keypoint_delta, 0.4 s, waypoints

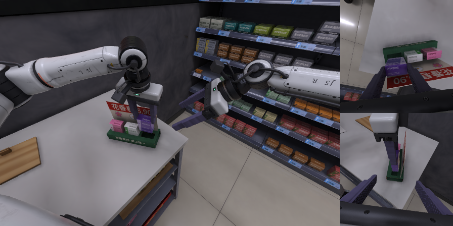R 37 327 355, -71 68 18, 24 0 97, 108. L -96 359 370, -5 98 19, -97 -9 22, 58. Base. Head 19 42. Camera 516, 0 67 74, 100 0 0

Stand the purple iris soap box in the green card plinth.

R500500500 L499524499510501498492499502
